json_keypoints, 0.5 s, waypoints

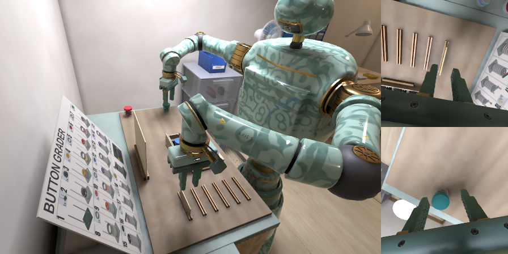R 367 -392 89, 0 1 -100, 76 65 1, 58. L 531 157 130, 0 0 -100, 100 -7 0, 26. Base. Camera 729 470 552, -42 -72 -55, -89 45 9
{"right": {"points": [366.9, -393.5, 209.4, 337.2, -417.6, 89.2, 396.1, -366.7, 89.7]}, "left": {"points": [531.0, 156.7, 249.6, 554.1, 155.2, 129.6, 508.5, 158.5, 129.5]}, "base": [0.0, 0.0, 0.000]}

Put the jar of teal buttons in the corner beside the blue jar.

{"right": {"points": [370.8, -416.5, 210.0, 341.1, -441.7, 90.0, 400.0, -390.9, 90.0]}, "left": {"points": [531.2, 156.8, 249.5, 554.2, 155.4, 129.5, 508.7, 158.7, 129.5]}}
